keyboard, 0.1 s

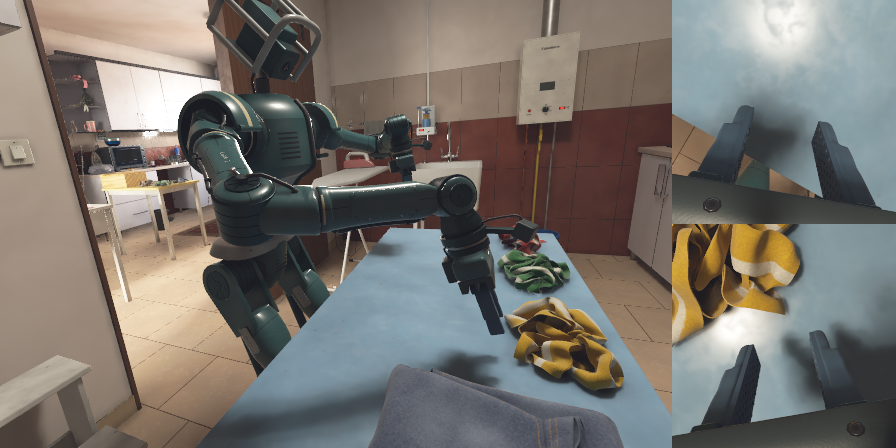R 230 297 473, 31 94 -13, -40 0 -92, 39. L 218 191 1035, 16 99 -1, -3 0 -100, 46. Base. Camera 1172, -2 25 97, 100 8 0

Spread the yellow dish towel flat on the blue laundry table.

R> d6 f5
